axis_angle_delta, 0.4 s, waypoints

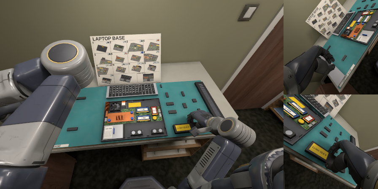R 351 -276 885, 2 0 -100, 100 3 2, 38, tips 15 21 124, 23 74 125, 6 74 125, -10 40 61, -21 40 55. L 348 357 1042, 0 0 -100, -91 42 0, 7, tips 15 -36 124, 23 -58 125, 6 -58 125, -10 -40 66, -21 -39 59. Base. Camera 110 -7 1429, 65 -6 -76, -9 -100 0

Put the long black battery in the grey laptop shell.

right position: 0.0 0.0 0.5; rotation: 0.41 -0.88 0.22 0.5; gripper: 2.4; thumb: 0.4 3.8 -1.4; index: -0.2 -2.2 -0.6; middle: 0.0 -2.0 -0.7; ring: 0.0 0.1 -0.4; little: 0.0 0.1 -0.2
left position: 0.0 0.0 0.0; gripper: 0.6; thumb: 0.0 0.0 0.0; index: 0.0 0.0 0.0; middle: 0.0 0.0 0.0; ring: 0.0 0.1 0.0; little: 0.0 0.0 0.0
base: 0.0 0.0 0.0
